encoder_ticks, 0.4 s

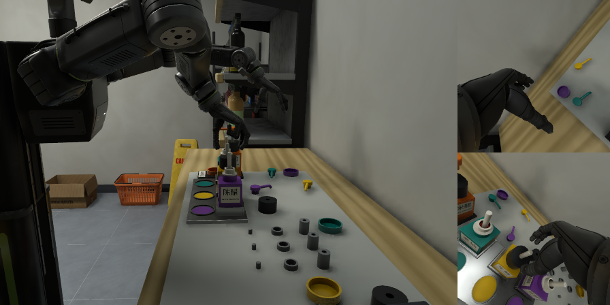R joints 118 38 -120 129 61 -71 103, 463 -108 1028, -1 0 -100, 100 -8 -1, 51, tips 11 7 105, 21 70 106, 7 72 106, -8 36 48, -18 35 43. L joints 110 31 -112 76 95 -48 23, 662 131 1092, 1 0 -100, -92 40 0, 81, tips 13 10 103, 18 -89 104, 3 -90 105, -11 -90 102, -24 -88 86. Torso joints 748. Base. Camera 275 -942 1217, 21 95 -24, 98 -22 0
3387,2483,679,3521,2736,1244,3217,51,11,7,105,21,70,106,7,72,106,-8,36,48,-18,35,43,3300,2405,774,2912,3133,1498,2308,81,13,10,103,18,-89,104,3,-90,105,-11,-90,102,-24,-88,86,748,0,0,2048

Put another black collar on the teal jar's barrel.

3409,2633,631,3439,2816,1514,2709,60,13,3,105,20,75,106,6,75,106,-8,34,52,-19,34,48,3298,2403,774,2909,3134,1498,2306,81,13,10,103,18,-89,104,3,-90,105,-11,-90,102,-24,-88,86,748,0,0,2048
